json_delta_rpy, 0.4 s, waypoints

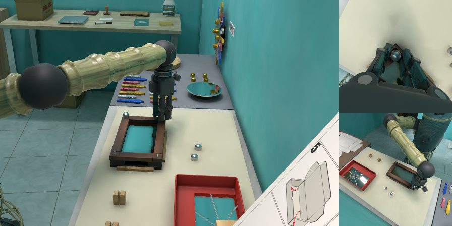R 834 116 81, 0 -1 -100, 49 -87 1, 32. Base. Camera 866 -1093 694, 0 89 -45, 100 2 3

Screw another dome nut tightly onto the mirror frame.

{"arm": {"position": {"x": 1.2, "y": 0.2, "z": -0.8}, "rotation": {"roll": 0.2, "pitch": 0.1, "yaw": 15.2}, "grip": 0.12}, "base": {"forward": -0.1, "left": 0.0, "turn_left": 0.0}}
